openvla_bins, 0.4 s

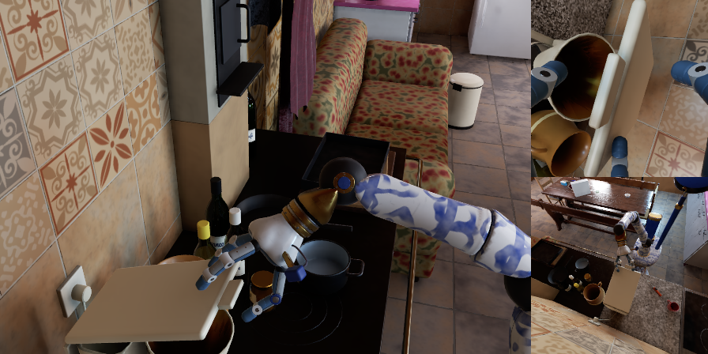R -66 173 859, -74 66 12, -67 -74 -3, 103, tips 0 -60 147, 52 30 147, -52 30 147. Camera 1074, 0 -84 -54

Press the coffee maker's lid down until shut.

133 167 147 144 163 99 186 128 128 128 128 128 128 128 128 128
